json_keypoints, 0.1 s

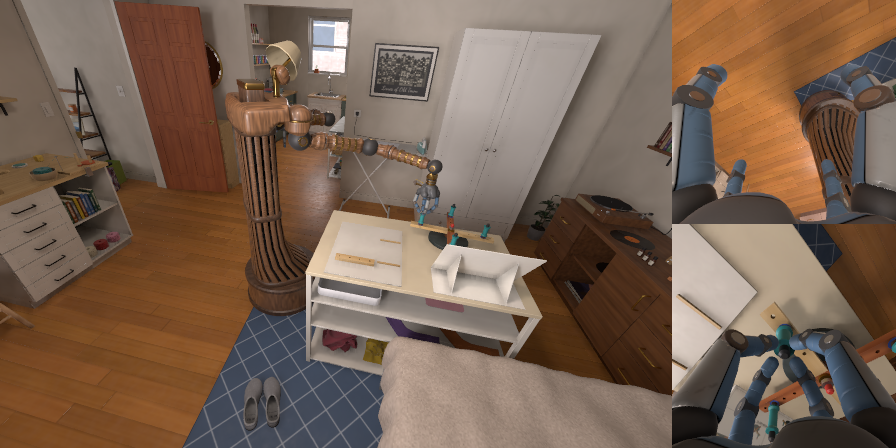R 729 -623 978, 0 0 -100, 80 -60 0, 31, tips 0 -25 179, 25 0 178, 0 26 178, -25 0 178. L 249 664 1078, 0 0 -100, 95 -31 0, 195, tips 0 110 179, 110 0 179, 0 -110 179, -110 0 179. Base. Camera -456 -1722 1790, 40 75 -53, 90 -44 6
{"right": {"points": [729.7, -622.6, 1098.4, 709.2, -607.3, 978.5, 749.6, -637.8, 978.4], "thumb": [0.0, -24.6, 178.7], "index": [25.0, -0.4, 178.2], "middle": [0.2, 25.6, 178.4], "ring": [-25.1, -0.2, 178.2]}, "left": {"points": [249.4, 664.4, 1198.4, 351.9, 631.1, 1078.4, 147.0, 697.6, 1078.4], "thumb": [0.0, 109.7, 178.8], "index": [109.8, 0.0, 178.8], "middle": [0.0, -109.8, 178.8], "ring": [-109.8, 0.0, 178.8]}, "base": [0.0, 0.0, 0.000]}

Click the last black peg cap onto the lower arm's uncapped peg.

{"right": {"points": [729.4, -622.5, 1105.7, 703.4, -603.0, 985.8, 754.7, -641.7, 985.6], "thumb": [0.0, -33.6, 178.7], "index": [34.0, -0.4, 178.2], "middle": [0.2, 33.6, 178.4], "ring": [-34.2, -0.2, 178.2]}, "left": {"points": [249.7, 664.1, 1198.4, 352.0, 630.9, 1078.3, 147.2, 697.4, 1078.5]}}
